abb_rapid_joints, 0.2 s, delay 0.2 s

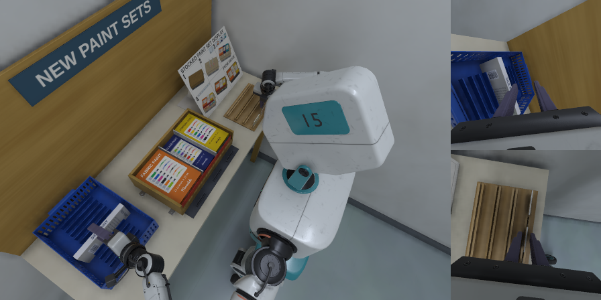R joints 100 91 -112 110 -109 84 -68, 345 -540 42, 0 -26 -97, -100 1 0, 22. L joints 95 89 -109 126 16 -40 -22, 559 394 192, 92 3 -40, 40 -16 90, 45. Torso joints 393. Base. Camera 136 373 1057, 21 -47 -85, -87 -49 5
T_ROB_R: MoveAbsJ [100.3,91.4,-112.3,110.3,-108.7,84.3,-67.7], vmax, fine, tool0;
T_ROB_R: g_MoveTo 22.1;
T_ROB_L: MoveAbsJ [95.5,88.5,-108.7,125.5,16.0,-39.7,-21.5], vmax, fine, tool0;
T_ROB_L: g_MoveTo 44.9;
Set_torso [392.6];
Set_base [0.0,0.0,0.0];

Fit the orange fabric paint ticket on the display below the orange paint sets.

T_ROB_R: g_MoveTo 0.1;
Set_base [-0.1,0.0,0.0];
